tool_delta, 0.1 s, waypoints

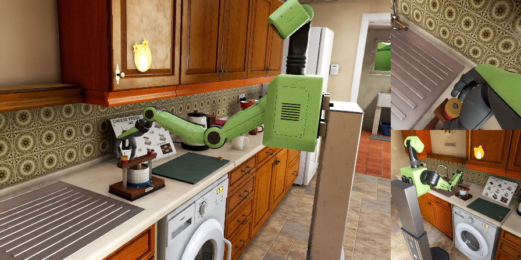R -286 428 1312, -5 98 -18, -96 1 30, 44, tips 15 17 125, 24 76 125, 7 76 126, -10 40 66. Base. Camera 605, 1 22 98, 100 -4 0

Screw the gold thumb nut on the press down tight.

R500500500502489485499t500500500i500500500m500500500r500500500 B500500500
